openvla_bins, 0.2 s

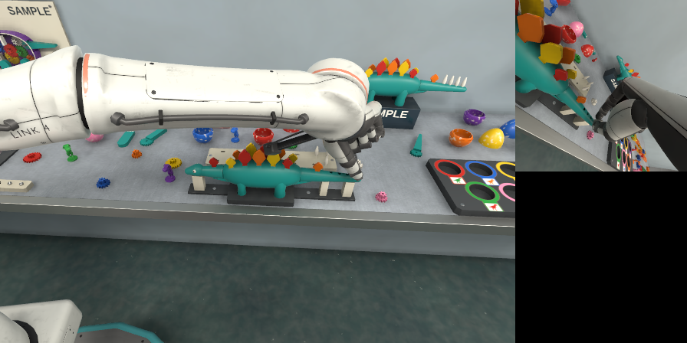R 209 -9 637, 46 66 59, 11 -70 71, 0, tips 21 52 177, 23 78 179, 9 64 89, -15 60 79, -31 59 73. Base. Camera 491, 1 -76 -65

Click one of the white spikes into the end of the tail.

128 127 127 128 128 128 0 128 126 128 128 130 128 128 128 128 128 128 128 128 128 128 128 128 128
